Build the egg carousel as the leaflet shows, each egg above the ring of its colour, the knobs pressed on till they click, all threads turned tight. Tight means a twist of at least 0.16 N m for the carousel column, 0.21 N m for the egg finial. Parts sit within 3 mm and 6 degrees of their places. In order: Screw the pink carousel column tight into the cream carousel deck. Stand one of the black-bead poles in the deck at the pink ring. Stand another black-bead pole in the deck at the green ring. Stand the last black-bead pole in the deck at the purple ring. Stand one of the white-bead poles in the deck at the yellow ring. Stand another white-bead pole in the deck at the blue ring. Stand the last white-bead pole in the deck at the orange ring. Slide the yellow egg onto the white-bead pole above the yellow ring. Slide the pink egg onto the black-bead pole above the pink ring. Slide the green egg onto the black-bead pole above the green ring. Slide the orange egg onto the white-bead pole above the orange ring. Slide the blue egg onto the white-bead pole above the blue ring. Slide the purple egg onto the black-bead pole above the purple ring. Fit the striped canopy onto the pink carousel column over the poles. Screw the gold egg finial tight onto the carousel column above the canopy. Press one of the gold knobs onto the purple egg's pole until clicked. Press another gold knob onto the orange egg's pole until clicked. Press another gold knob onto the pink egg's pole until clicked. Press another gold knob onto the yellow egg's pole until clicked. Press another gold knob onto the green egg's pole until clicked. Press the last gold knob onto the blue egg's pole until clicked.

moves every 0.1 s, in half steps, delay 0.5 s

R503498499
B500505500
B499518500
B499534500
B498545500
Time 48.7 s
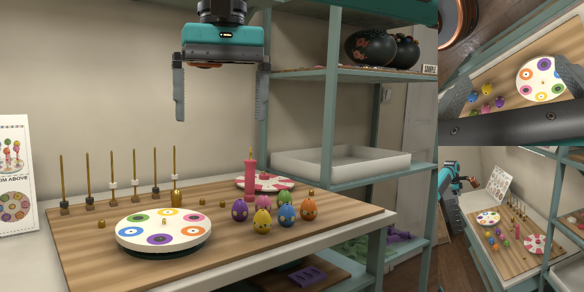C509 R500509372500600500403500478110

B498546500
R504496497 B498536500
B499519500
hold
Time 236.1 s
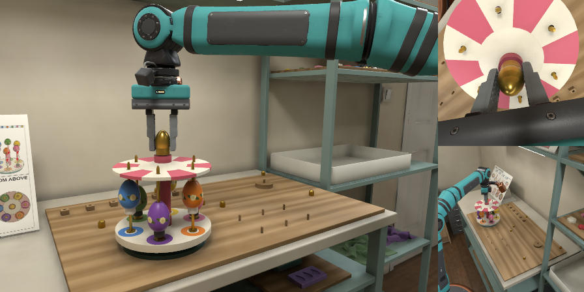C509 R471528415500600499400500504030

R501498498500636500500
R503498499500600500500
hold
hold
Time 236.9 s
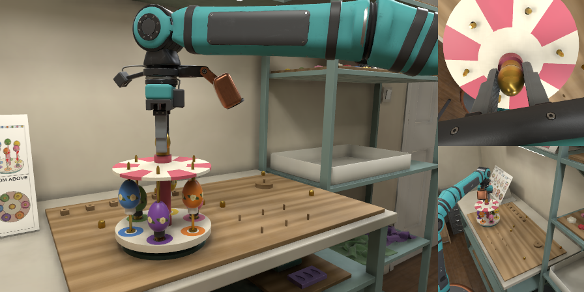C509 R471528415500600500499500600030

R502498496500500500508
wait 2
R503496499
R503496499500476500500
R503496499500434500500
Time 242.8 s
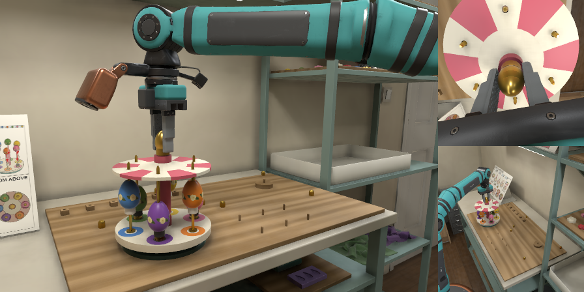C509 R471528415500600500557500418030

R501498498502548501500
R501498498500552500500
R501498498500578500500
R501498498502606501500
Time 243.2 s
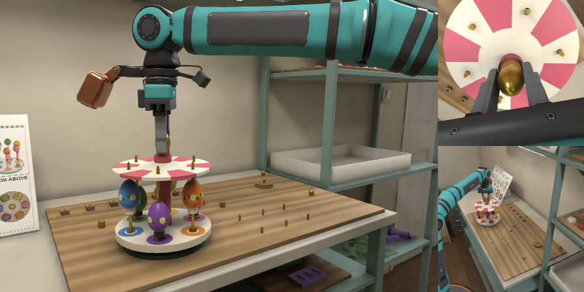C509 R471528415501600500499500400030

R501498498502630501500
R501498498502640501500
R501498498502644501500
R501498498500640500500
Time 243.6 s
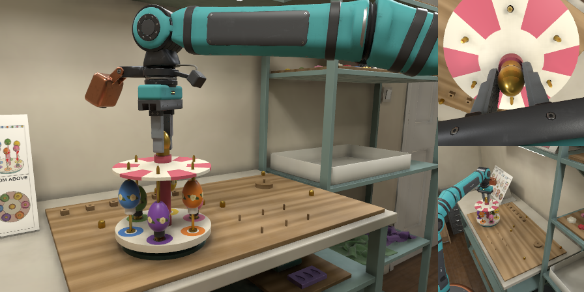C509 R471528415501600500470500404030

R501498498500616500500
R503498499500586500500
R503498499500562500500
R503498499500552500500
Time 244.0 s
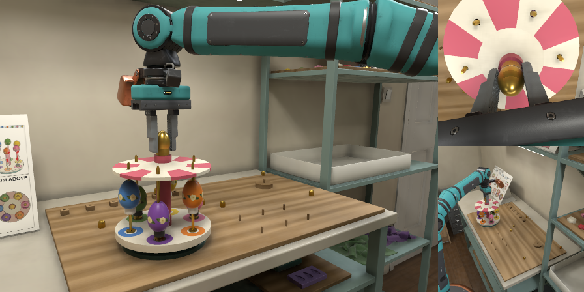C509 R471528415500600500416500446030

R503498499500548500500
R503498499500552500500
R503498499501578498500
R503498499501606498500
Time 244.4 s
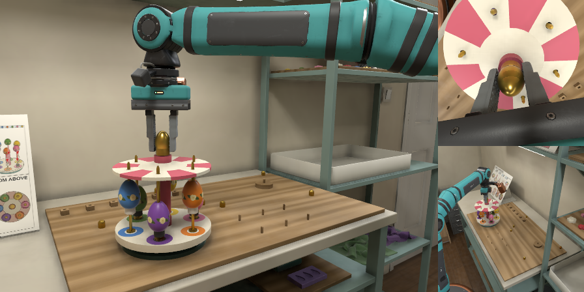C509 R471528415500600500400500506030

R503498499501630498500
R503498499500640500500
R503498499500644500500
R503498499500638500500
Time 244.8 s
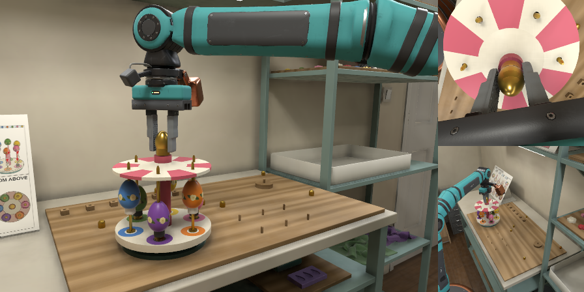C509 R471528415500600499408500540030

R503498499500600500500
R503498499500556500500
hold
hold
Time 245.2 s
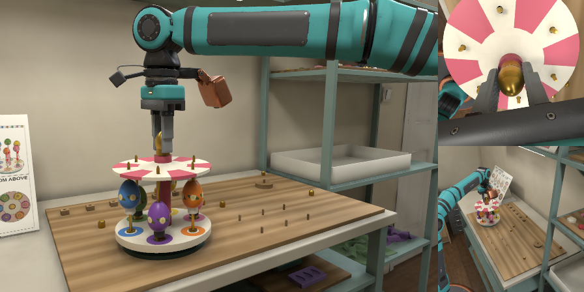C509 R471528415500600500451500587030

hold
hold
R504498497500500500508
hold
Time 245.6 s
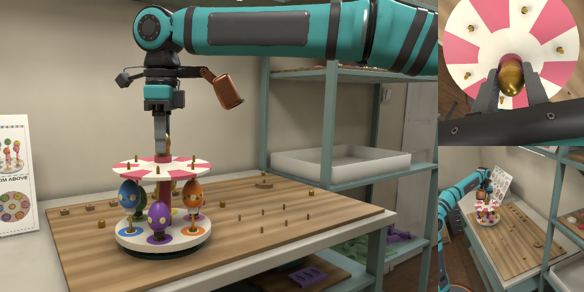C509 R471528415500600500503500600030

hold
hold
R501496498500478500500
R501496498500438500500
R501496498500398500500
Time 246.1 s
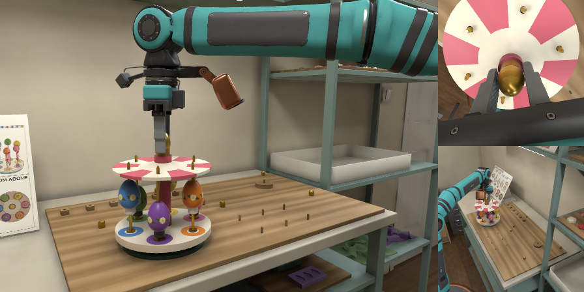C509 R471528415500600500503500600038

R503498499500376500500
R503498499500368500500
R503498499500366500500
R504496497502364501500
R504496497502364501500
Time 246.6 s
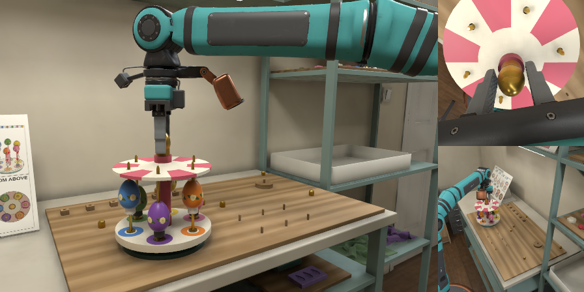C509 R471528415500600499493501600038

R504496497501366503500
R503498499499366502500
R503498499500366500500
R503498499500366500500
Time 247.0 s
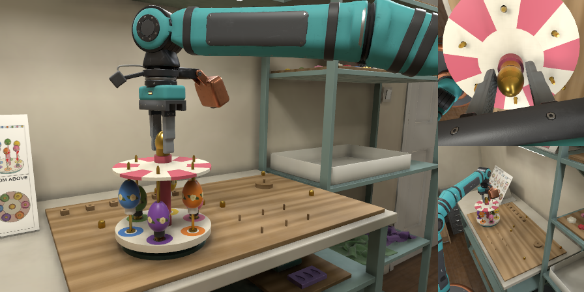C509 R470528415501600499430501571038

R504496497500366500500
R504496497499366502500
R503496499499366502500
R503498499499366502500
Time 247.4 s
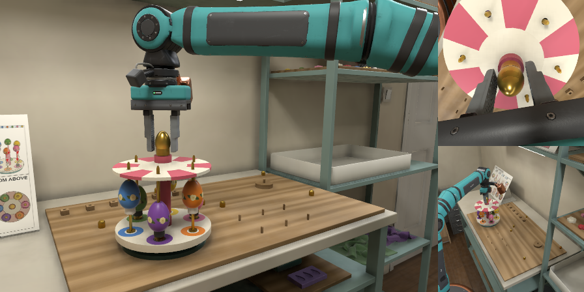C509 R471528415500600500400500503038

R503498499500366500500
R503498499500366500500
R503496499500366500500
R503496499499366502500
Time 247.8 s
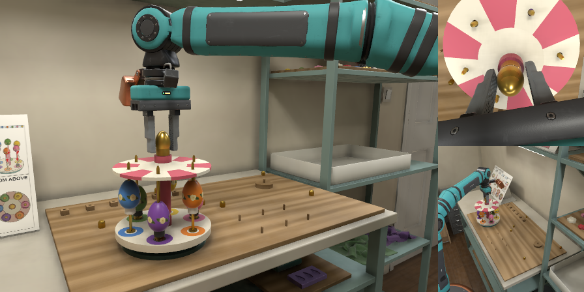C509 R471528415501600500425501434038

R503496499499366502500
R501498498500366500500
R501498498500388500500
R501498498500428500500
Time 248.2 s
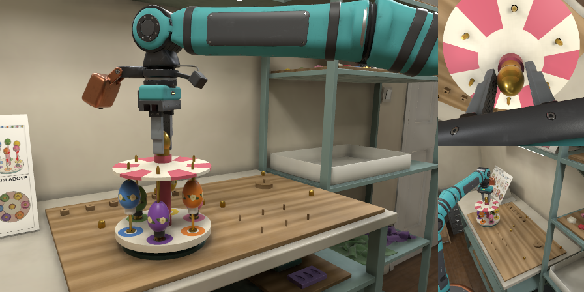C509 R471528415501600500491501400038

hold
hold
hold
hold
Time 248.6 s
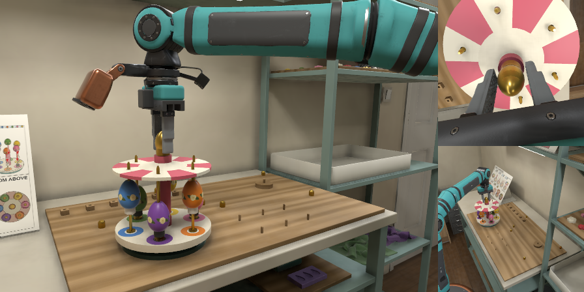C509 R471528415500600501568501427038

R504496497500500500491
hold
hold
R503496499500500500497
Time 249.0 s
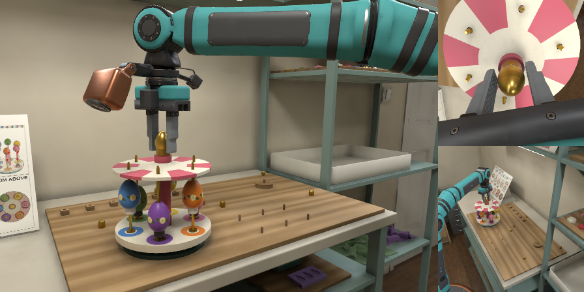C509 R470528415499600500583501444038

hold
hold
R503496499500506500500
R503498499500540500500
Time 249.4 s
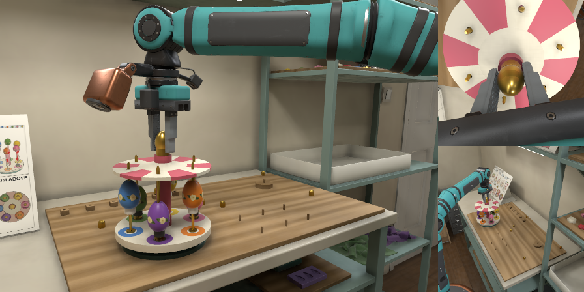C509 R471528415500600500583500444031

R503498499500580500500
R503498499500612500500
R503498499500626500500
R504498497500630500500
R504498497500632500500
R504498497500632500500
R504496497500632500500
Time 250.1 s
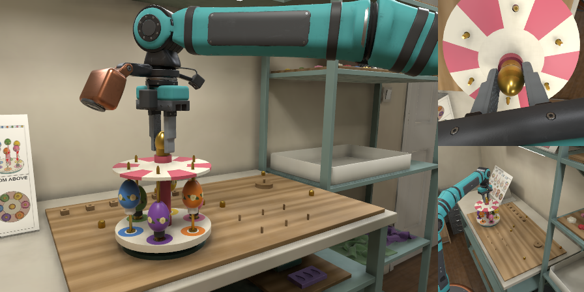C509 R471528415500600500572500431031

R504496497500632500500
R502496496500632500500
R502496496500632500500
R501496498500630500500
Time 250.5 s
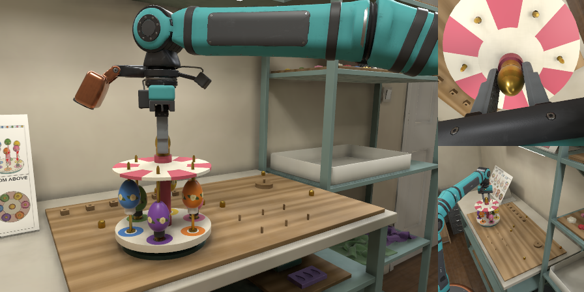C509 R471528415500600500509500400031

R503496499500630500500
R504496497500630500500
R504496497500632500500
R502496496500628500500
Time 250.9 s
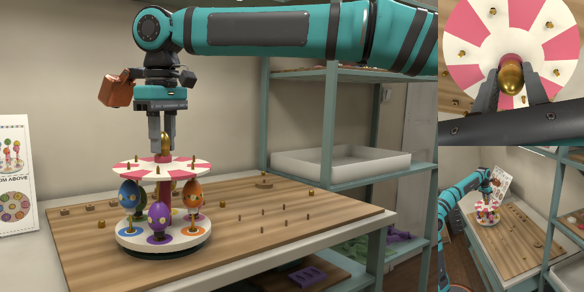C509 R471528415500600500440500420031

R501496498500610500500
R501496498500590500500
R501496498500574500500
R501496498500568500500
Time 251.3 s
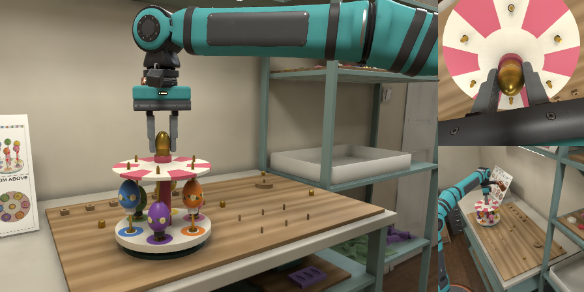C509 R471529415500600500402500481031

R502496496500566500500
R503496499500566500500
R503496499500566500500
R503498499501562498500
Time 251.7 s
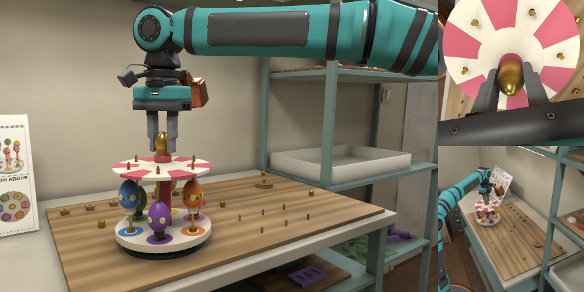C509 R471529415500600499410500544031

R503498499500546500500
hold
R503498499500510500500
hold
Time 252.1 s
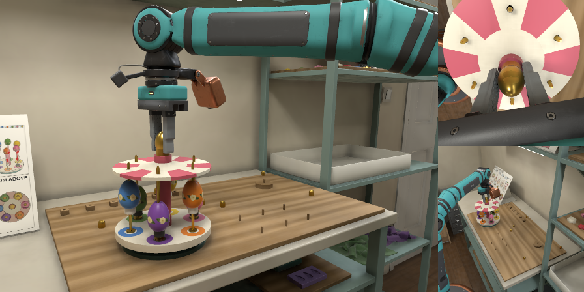C509 R470528415500600499436500577031

hold
R504498497500516500491
R504500497500530500500
R504500497500530500500
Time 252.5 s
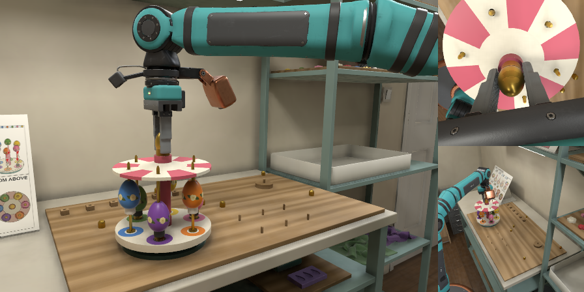C509 R470528415500600500456500590031

R503500499500520500500
hold
hold
hold
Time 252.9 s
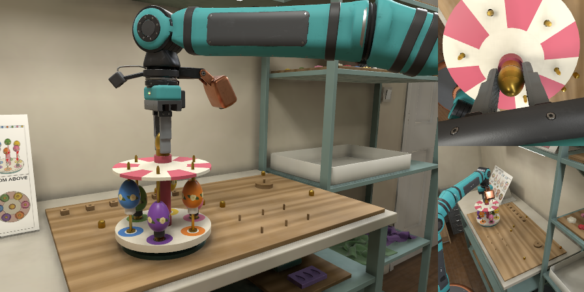C509 R471528415500600500458500591030

hold
hold
R504500497500504500518
hold
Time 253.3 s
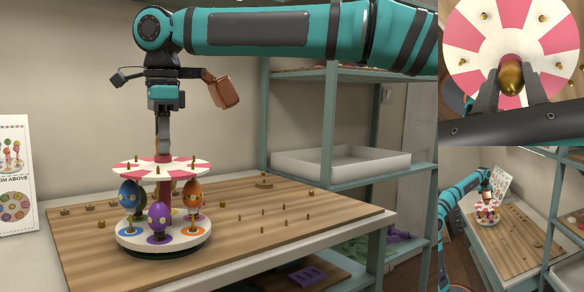C509 R471528415500600500469500595030

hold
hold
R501486498
R501468498
R503444504502498501500
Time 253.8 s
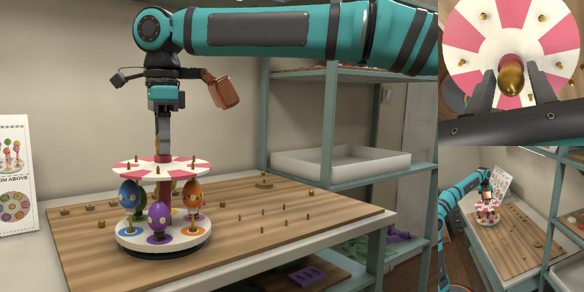C509 R471529415500600500470501595048

R506420510502496501500
R512420535502488501500
R520442566500480500500
R530482600500468500500
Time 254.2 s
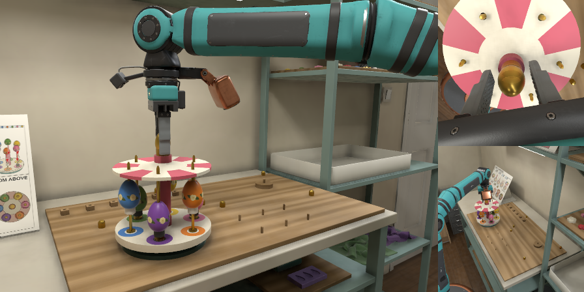C509 R471528415500600500471500596048

R537522622500462500500
R541550632500458500496
R541566632500458500500
R540580630500458500500
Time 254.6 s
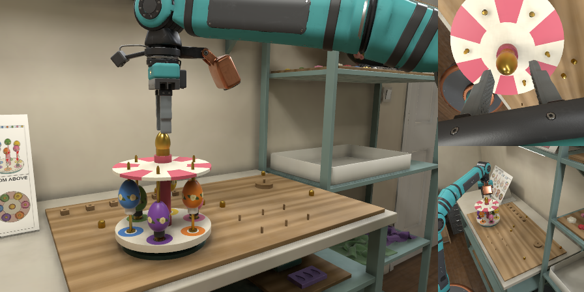C509 R472516420500600500466500594048

R538592624502460501500
R535604614502464501500
R530618600502468501500
R525628580503474499500
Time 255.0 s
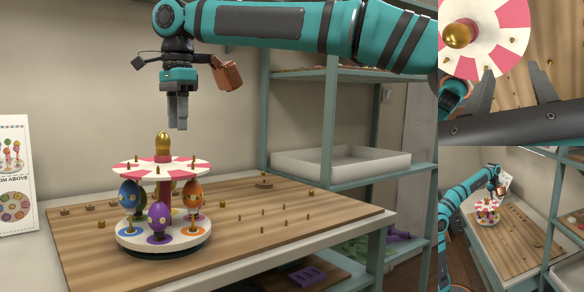C509 R476520437500600499448500586044

R521636560503480499500
R516624539503488499500
R510600521502492501500
R506566510
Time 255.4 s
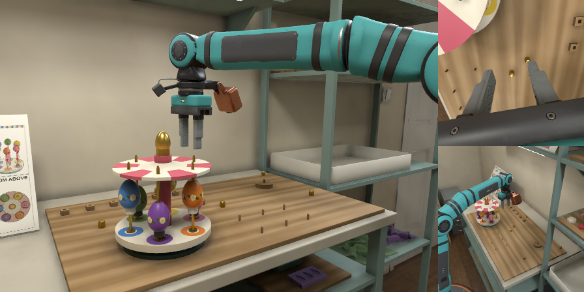C509 R482535457500600499431501572044

R504534502
hold
hold
hold
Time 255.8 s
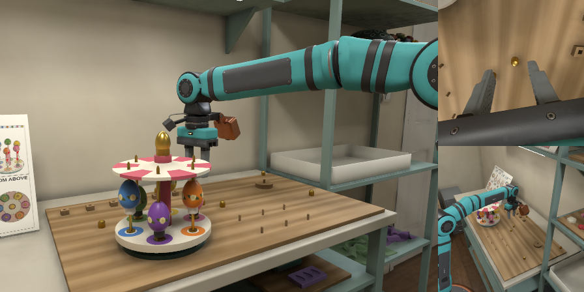C509 R485556467500600499423501564044

hold
R506508505
R513520511500500500486
R518542518
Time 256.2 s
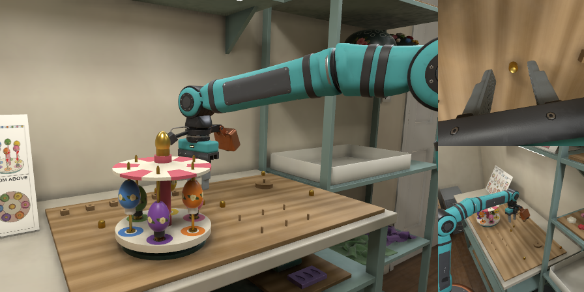C509 R485563468500600500423500563044

R518556518
R514560512
R509550504
R506530501
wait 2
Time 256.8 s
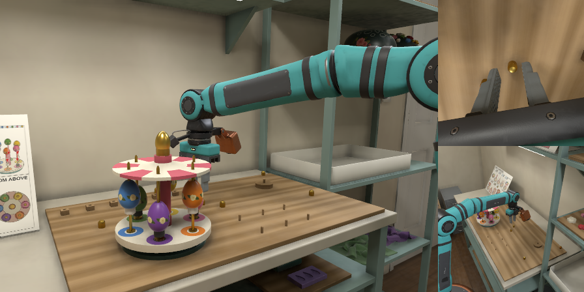C509 R486566470500600500423500563030

R503498499500500500470
hold
hold
hold
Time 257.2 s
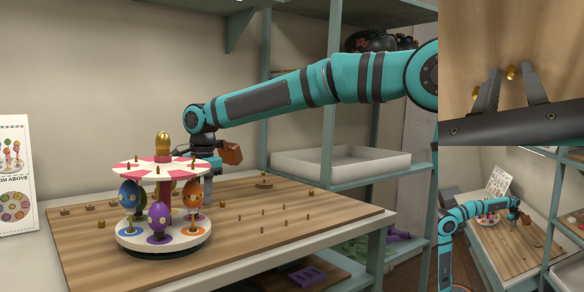C509 R488575471500600500423500563030

hold
hold
R501476498
R501450498502500501500
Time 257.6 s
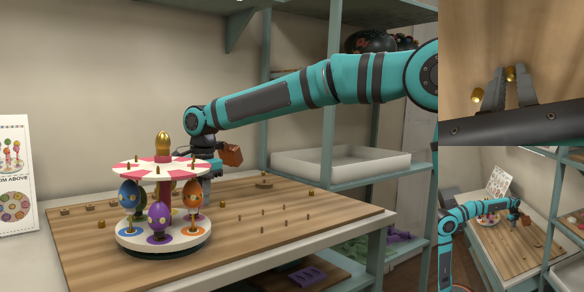C509 R488576471500600500423500563015

R502410492
R504376484
R502354470500498500500
R501344453
R503350428500494500500
R504362403500494500500
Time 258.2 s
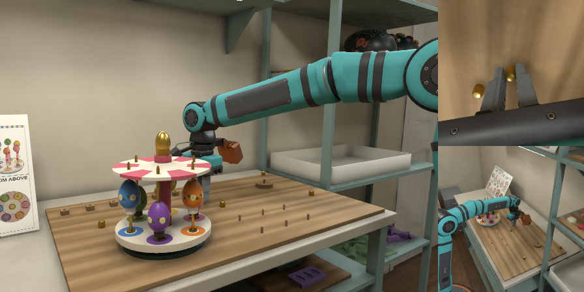C509 R488572471500600500423500563015

R505388379500492500500
R504412359498490499500
R502440344497488501500
R502460335497488501500
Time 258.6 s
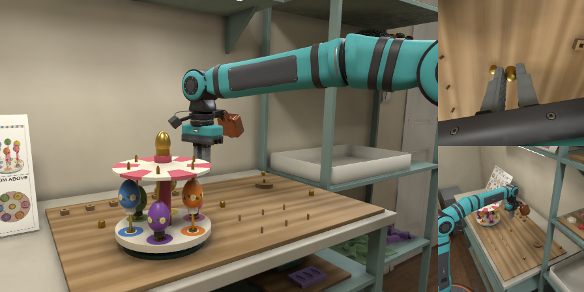C509 R488546465500600501422500562015

R499474332499488502500
R493480331500488500500
R479482333500488500500
R461486342498488499500
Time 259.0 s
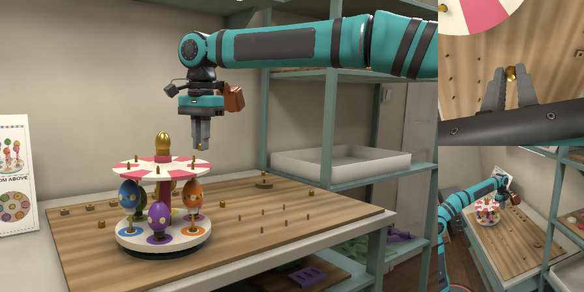C509 R488532447500600501419500559015

R436490369497488501500
R417500402497488501500
R423516439
R443530462
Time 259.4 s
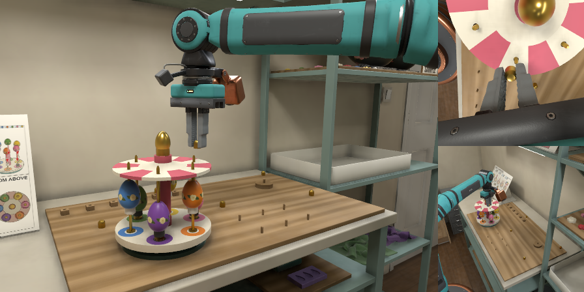C509 R487527421500600501416499554015

R470528480
hold
hold
hold
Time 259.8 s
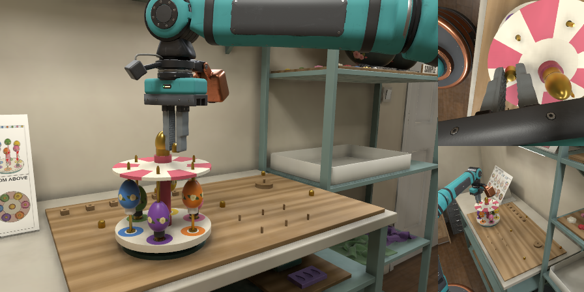C509 R477526401500600501412500548015

hold
hold
hold
R503500499
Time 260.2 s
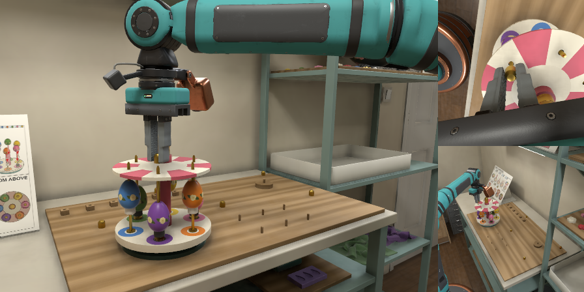C509 R472530397500600500412500547015

R503504499
R503508499
R503510499
R501512498
R501512498
R501512498
R503512499
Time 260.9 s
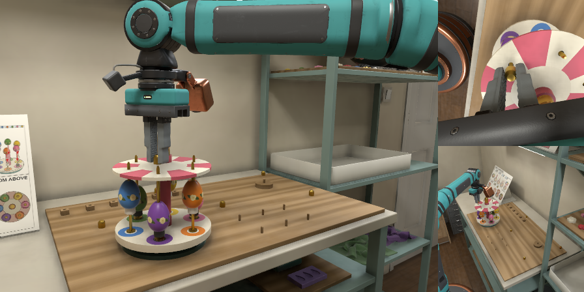C509 R471530397500600500412500547015

R504512497
R504516497
R501520498
R501524498
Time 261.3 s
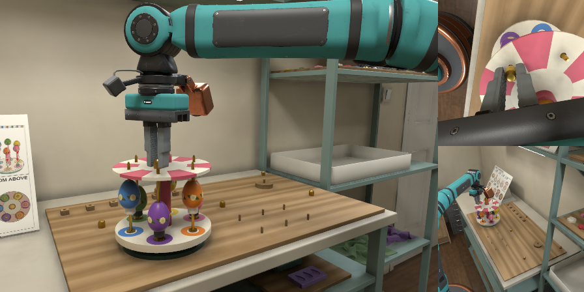C509 R471533397500600500412500547015

R500526500
R501498498
hold
hold
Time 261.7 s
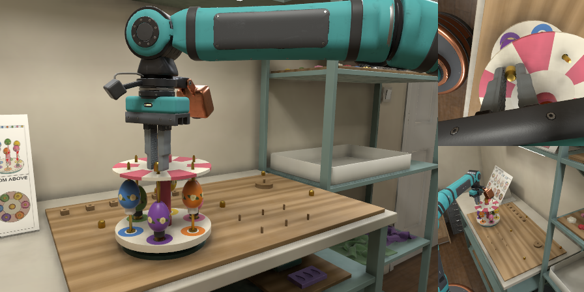C509 R472534397499600500412499547015

hold
hold
hold
R503496499500498500529
R503492499
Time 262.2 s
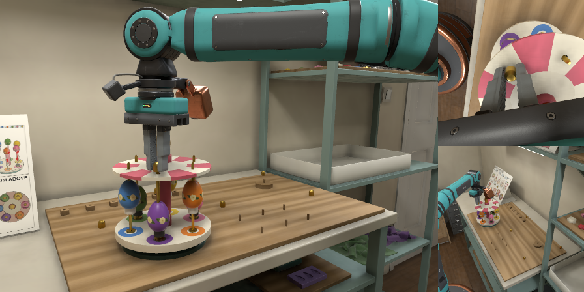C509 R471534397500600500412500547015

R503474499
R504452500500500500500
R513422504
R527402513
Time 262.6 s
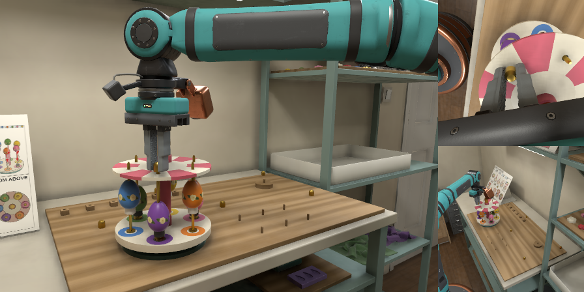C509 R471534397500600500412500547017

R555414530
R579444548500498500500
R596492573
R599528592
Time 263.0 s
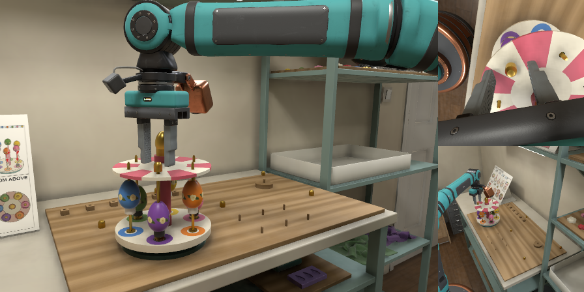C509 R471530397500600500411500546044

R587552611500498500500
R571560625
R554562637501496498500
R542562644
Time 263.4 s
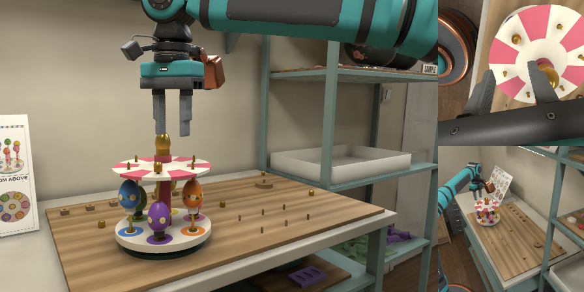C509 R480518403500600500411500546044

R532566646
R526570645502498501500
R522582639
R519594628502498501500
